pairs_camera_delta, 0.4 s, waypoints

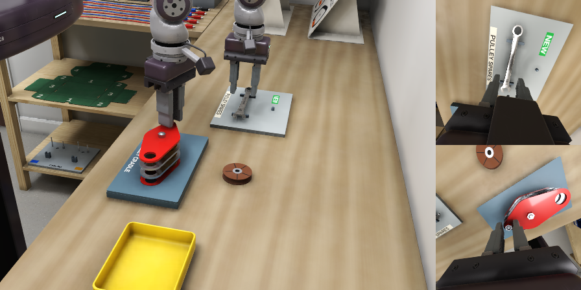R -92 -55 908, -5 85 52, -53 42 -74, 22. L 61 -132 1091, -5 85 52, 98 15 -16, 38. Base. Camera 517, 4 -85 -52

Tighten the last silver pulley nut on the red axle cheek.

R: position x=+1 y=+1 z=+0 rotation rx=-0.4 ry=+8.4 rz=+5.3 grip=-22 | L: position x=+0 y=+0 z=+0 | base forward=+0 left=+0 turn_left=+0.0
